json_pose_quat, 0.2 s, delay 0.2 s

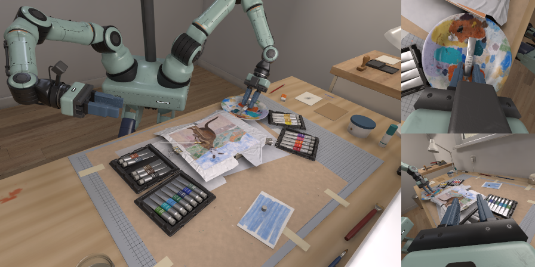R 451 51 195, -9 98 -16, 100 9 0, 40. L 28 467 25, 42 -27 -86, -55 -83 0, 25. Camera 1028 285 561, -81 -1 -59, -8 99 10
{"right": {"position": [0.451, 0.051, 0.195], "rotation": [0.480, -0.514, -0.561, -0.437], "gripper": 0.040}, "left": {"position": [0.028, 0.467, 0.025], "rotation": [0.073, 0.925, -0.278, 0.249], "gripper": 0.025}}

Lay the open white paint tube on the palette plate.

{"right": {"rotation": [0.479, -0.515, -0.561, -0.437]}, "left": {"position": [0.027, 0.468, 0.029], "rotation": [0.073, 0.925, -0.279, 0.249], "gripper": 0.031}}
